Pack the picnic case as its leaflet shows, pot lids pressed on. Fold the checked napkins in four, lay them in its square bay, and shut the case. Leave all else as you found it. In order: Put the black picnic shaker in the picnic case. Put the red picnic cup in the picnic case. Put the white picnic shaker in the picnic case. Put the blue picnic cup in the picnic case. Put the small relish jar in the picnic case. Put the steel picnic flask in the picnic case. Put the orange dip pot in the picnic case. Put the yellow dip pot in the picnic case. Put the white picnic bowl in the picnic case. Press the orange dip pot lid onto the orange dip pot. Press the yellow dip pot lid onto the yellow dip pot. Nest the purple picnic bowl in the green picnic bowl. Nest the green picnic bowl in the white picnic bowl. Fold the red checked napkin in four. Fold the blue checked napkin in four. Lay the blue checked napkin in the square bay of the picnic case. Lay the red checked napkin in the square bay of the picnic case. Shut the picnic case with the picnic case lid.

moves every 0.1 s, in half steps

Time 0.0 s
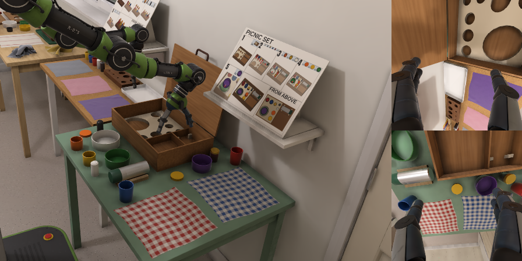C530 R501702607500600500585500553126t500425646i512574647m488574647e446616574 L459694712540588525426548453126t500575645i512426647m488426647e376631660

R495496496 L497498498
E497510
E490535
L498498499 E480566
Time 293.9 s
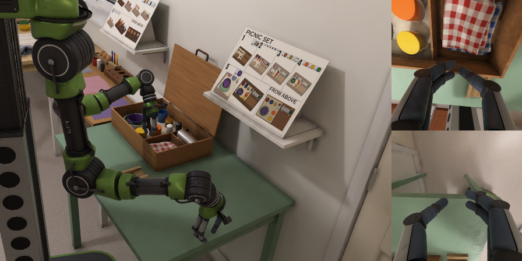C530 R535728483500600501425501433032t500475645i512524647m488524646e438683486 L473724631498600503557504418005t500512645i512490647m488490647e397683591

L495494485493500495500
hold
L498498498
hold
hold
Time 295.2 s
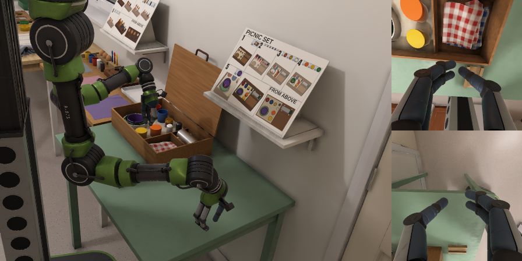C530 R535714483500600501425501433032t500475645i512524647m488524646e438671486 L472709629500600500557500418005t500512645i512490647m488490647e396671591

R498450500e502450500 L498450500e502450500
R498450500e502450500 L498452502e500450500
R498450500e502450500 L498450502e500450500
R498450500e500450500 L498452500e500450500
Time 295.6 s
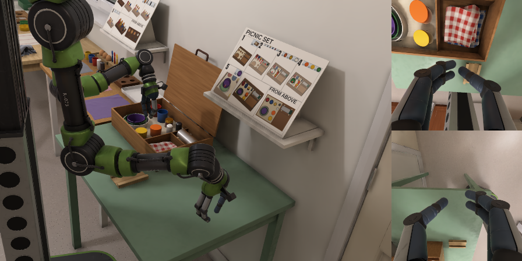C530 R535705483500600501425501433032t500475645i512524647m488524646e438662486 L472700629500600500557500418005t500512645i512490647m488490647e396662591

R498458500e500450500 L498458500e500450500
R498474500e500462500 L498474500e498462500
hold
hold
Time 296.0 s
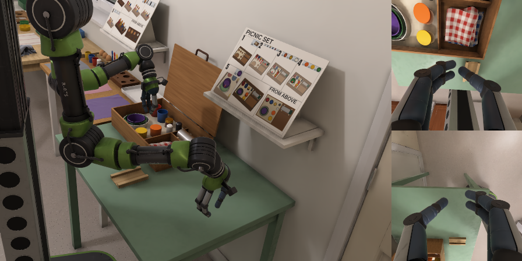C530 R535701483500600501425501433032t500475645i512524647m488524646e438655486 L472696629500600500557500418005t500512645i512490647m488490647e395655590

L498498500
hold
hold
B500501500
B497508500
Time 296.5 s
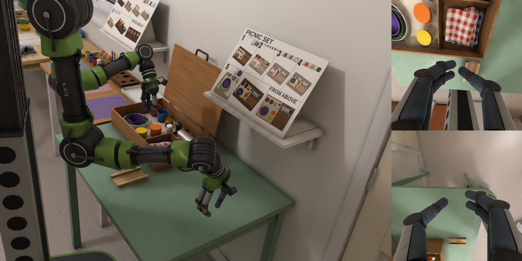C530 R535701483500600501425501433032t500475645i512524647m488524646e438655486 L472696629500600500557500418005t500512645i512490647m488490647e395655590

B492520500
R495496505498500500500 B487534500
B483544500
B480551500
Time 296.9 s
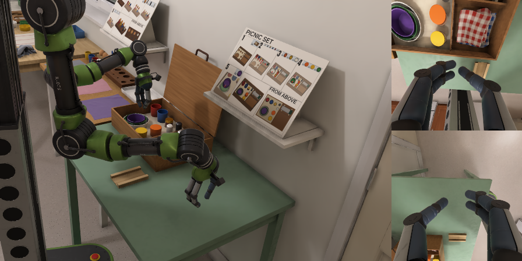C530 R527702494500600501425500433032t500475645i512524647m488524646e429655498 L464696639500600500557500418005t500512645i512490647m488490647e387655602

B478555500
B479555500
B481550500
B484542500
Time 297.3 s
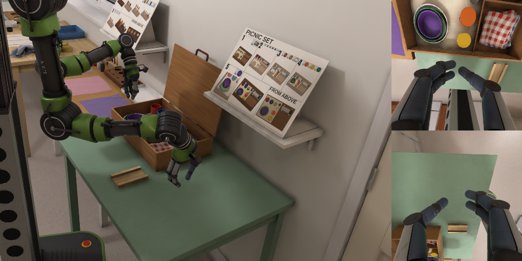C530 R510701518500600500425500433032t500475645i512524647m488524646e414655518 L446696664500600500557499418005t500512645i512490647m488490647e372655622

B488531500
R502502492 B493519500
hold
hold
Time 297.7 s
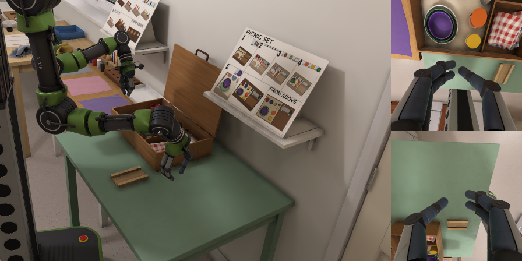C530 R506701523500600500425500433032t500475645i512524647m488524646e408655526 L442696669500600500557499418005t500512645i512490647m488490647e366655630

hold
hold
hold
hold
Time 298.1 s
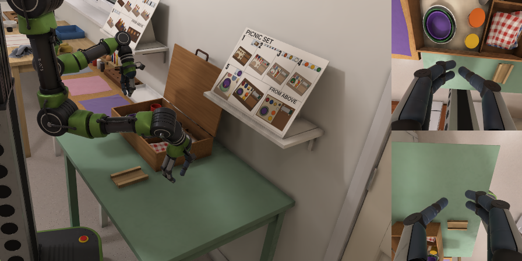C530 R506701522500600500425500433032t500475645i512524647m488524646e408655526 L443696668500600500557500418005t500512645i512490647m488490647e366655630

L500498508503504496500t500506500i500494500m500494500
L510496512507508493500t500511500i500489500m500489500
L520496514512510490500
L523494517515512489500
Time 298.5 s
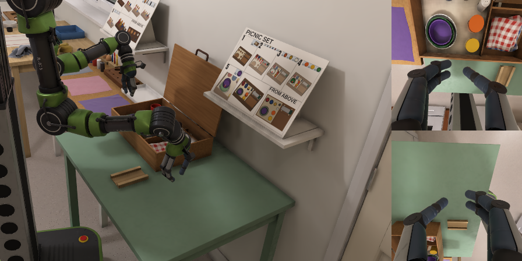C530 R506701523500600500425500433032t500475645i512524647m488524646e408655526 L445695671505600505553501415024t500521646i512481647m488480647e366655631

L523492519515514489500
L522490523515516487500
L524490523517518487500
L526490524517518487500
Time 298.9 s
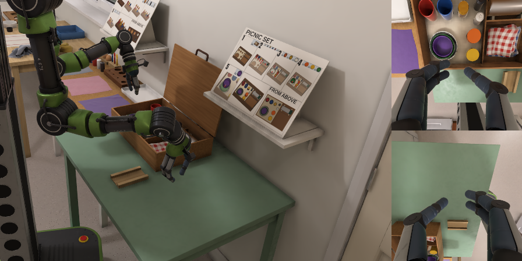C530 R506701523500600500425500433032t500475645i512524647m488524646e408655526 L450694674512598512546505411026t500522646i512479647m488479647e368655631

L526488522517518487500
L528488522517518485500
L530486522519518485500
L532484523521520486500
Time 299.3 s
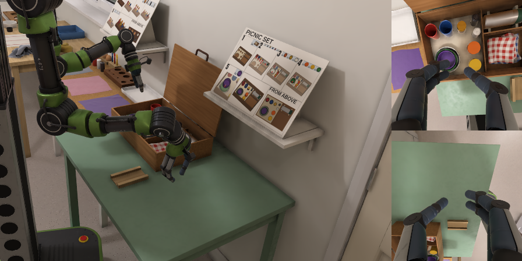C530 R506701523500600500425500433032t500475645i512524647m488524646e408655526 L455692679523595521536512407026t500522646i512479647m488479647e369655633

L534480523524522484500
L538476526526524483500
L542472527528528481500
L542472525528528481500
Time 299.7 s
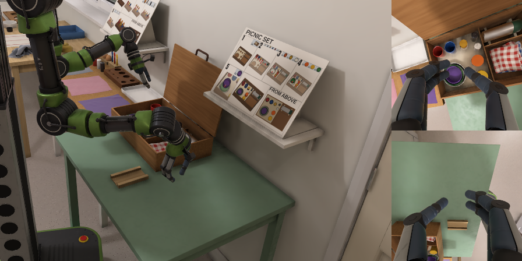C530 R506701523500600500425500433032t500475645i512524647m488524646e408655526 L463688683536588531523523406026t500522646i512479647m488479647e371655634

L542470523530530484500
L542468523530530484500
L543466519530530484500
L542466516530530484500
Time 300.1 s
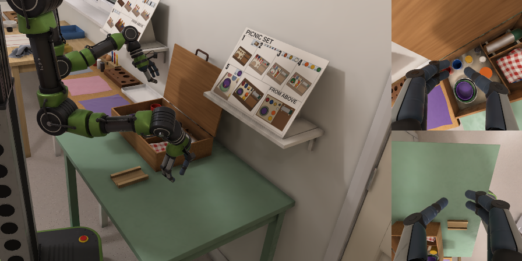C530 R506701523500600500425500433032t500475645i512524647m488524646e408655526 L472682688552577538509539408026t500522646i512479647m488479647e373655635

L540464514530530484500
L540464514531530486500
L538462512531530486500
L539462508531530486500
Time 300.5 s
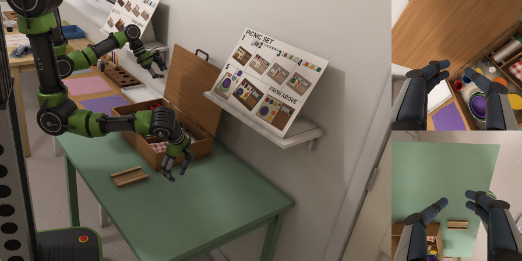C530 R506701523500600500425500433032t500475645i512524647m488524646e408655526 L481675690568562540495557418026t500522646i512479647m488479647e375655637

L538462506531530488500
L536462503531528488500
L535462501533528488500
L533462498533530488500
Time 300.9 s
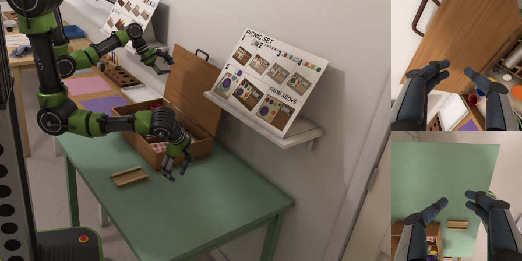C530 R506701523500600500425500433032t500475645i512524647m488524646e408655526 L487669691578550538488571431026t500522646i512479647m488479647e377655638

L531462498533530490500
L531464496533530490500
L530464494533530490500
L530466492532530492500
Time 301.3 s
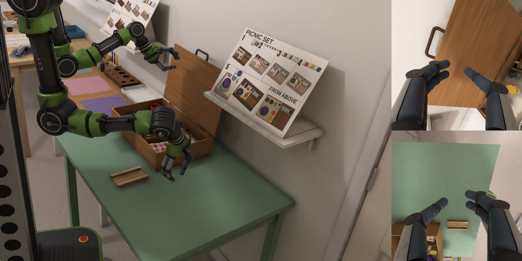C530 R506701523500600500425500433032t500475645i512524647m488524646e408655526 L494661690588536530481586453026t500522646i512479647m488479647e379655639

L526466491534530493500
L527466489534528493500
L525468489534528493500
L523468488534528495500
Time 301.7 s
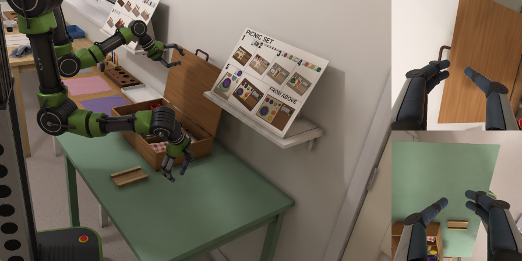C530 R506701523500600500425500433032t500475645i512524647m488524646e408655526 L500655688594527519478595476026t500522646i512479647m488479647e381655640

L521470486534528495500
L519472485535528497500
L520474484535528497500
L520474484535528497500
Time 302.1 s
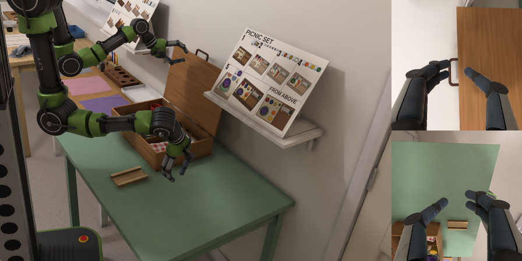C530 R506701523500600500425500433032t500475645i512524647m488524646e408655526 L504650685597521507479598501026t500522646i512479647m488479647e383654641

L518476483535528497500
L515480485535528499500
L513482484535528499500
L511482486535526499500
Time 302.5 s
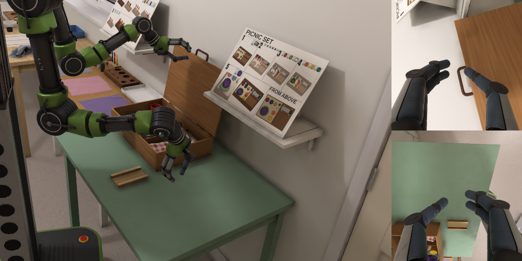C530 R506701523500600500425500433032t500475645i512524647m488524646e408655526 L507647681598520494482595526026t500522646i512479647m488479647e386654642

L506488489525518499500
L503492495
hold
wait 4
L496500497
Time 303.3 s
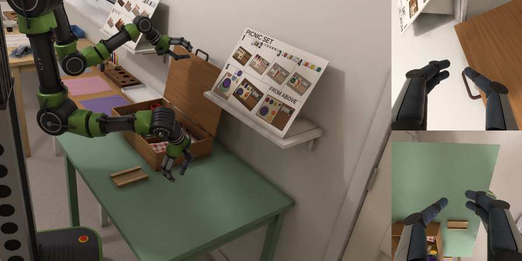C530 R506701523500600500425500433032t500475645i512524647m488524646e408655526 L508645680598520490485592535026t500522646i512479647m488479647e387654643

hold
hold
L498498500
hold
hold
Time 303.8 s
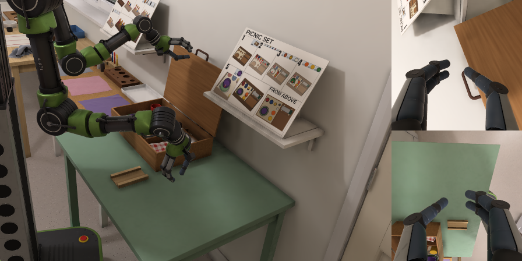C530 R506701523500600500425500433032t500475645i512524647m488524646e408655526 L508645680598520490485592535026t500522646i512479647m488479647e387654642

L503494495512508500500
L506490489526518501500
L509486485535524501500
L509488487536526501500
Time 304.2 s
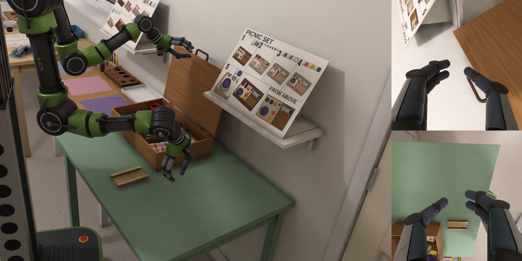C530 R506701523500600500425500433032t500475645i512524647m488524646e408655526 L510644678596522483489586550026t500522646i512479647m488479647e388653643

L508488489536526501500
L508490489538526504500
L506492489538524504500
L506494491538524504500
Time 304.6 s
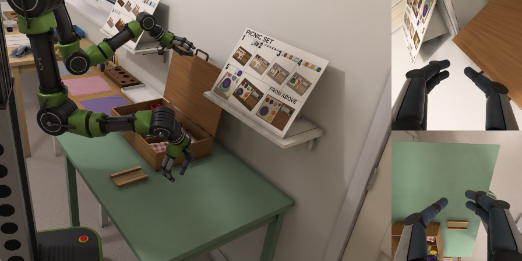C530 R506701523500600500425500433032t500475645i512524647m488524646e408655526 L511643676592529474497571570026t500522646i512479647m488479647e391653644

L505494493538524504500
L505494495538522504500
L503496495538522506500
L503498496540522506500
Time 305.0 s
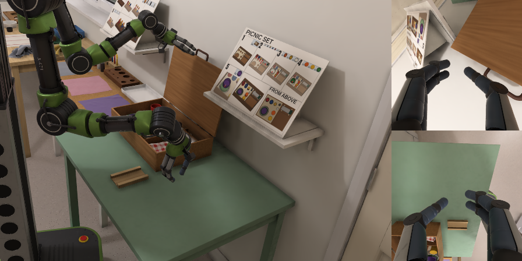C530 R506701523500600500425500433032t500475645i512524647m488524646e408655526 L512642675587539469507552585026t500522646i512479647m488479647e393652645

L502498500540522506500
L504498503540520506500
L504498503539520508500
L503498505539520508500
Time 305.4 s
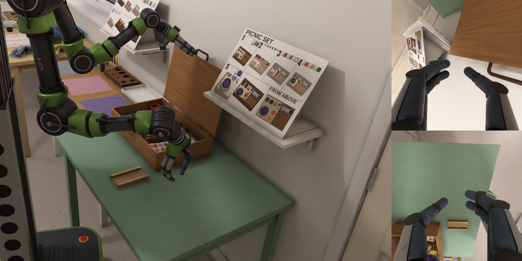C530 R506701523500600500425500433032t500475645i512524647m488524646e408655526 L513643675581550469518530594026t500522646i512479647m488479647e396651645

L501498506539520508500
L500498510539518508500
L502498513539518510500
L501498515539518510500
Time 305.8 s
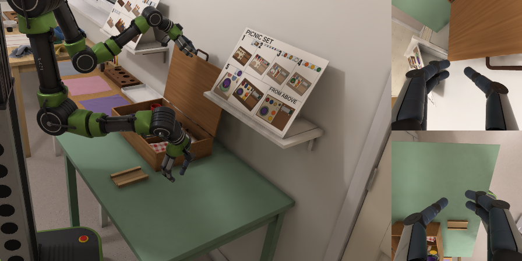C530 R506701523500600500425500433032t500475645i512524647m488524646e408655526 L514643677575560472527510596026t500522646i512479647m488479647e398651646

L501496515539518510500
L501496516539516510500
L501496516539514510500
L500496518539514510500
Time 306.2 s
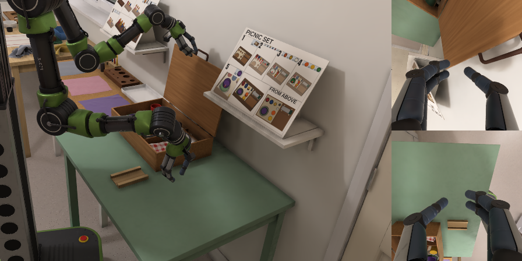C530 R506701523500600500425500433032t500475645i512524647m488524646e408655526 L514643681568571482538486591026t500522646i512479647m488479647e401650646

L500494518537514509500
L500494520535512511500
L500494520533510511500
L502492521531510510500
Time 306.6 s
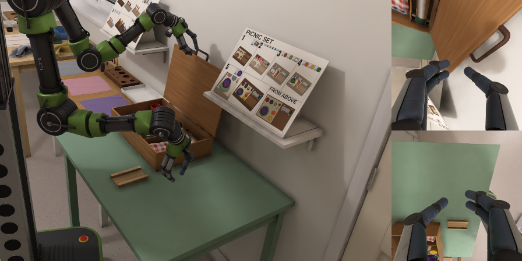C530 R506701523500600500425500433032t500475645i512524647m488524646e408655526 L515642685562578494546470583026t500522646i512479647m488479647e403649647

L502490521531510508500
L500490520529510508500
L500492518527508507500
L500492518527508507500
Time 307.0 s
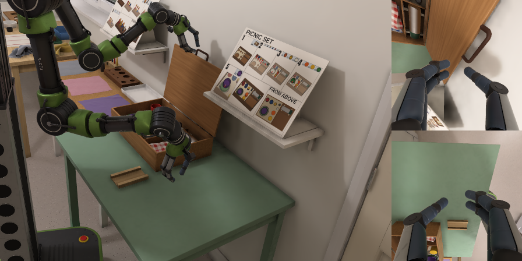C530 R506701523500600500425500433032t500475645i512524647m488524646e408655526 L515641688558581503552459575026t500522646i512479647m488479647e405648647

L500492518527506509500
L500492518525506509500
L502490519525506509500
L502492521525506507500
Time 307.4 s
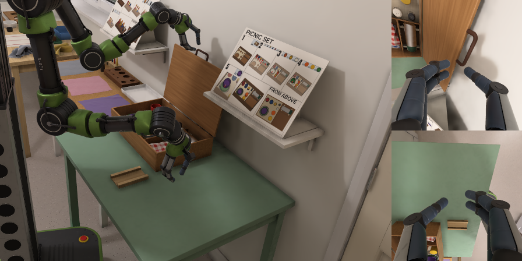C530 R506701523500600500425500433032t500475645i512524647m488524646e408655526 L516640692553583516558450564026t500522646i512479647m488479647e406648647

L502492521525506507500
L502492521525506507500
L504494521525506509500
L506496522525506509500
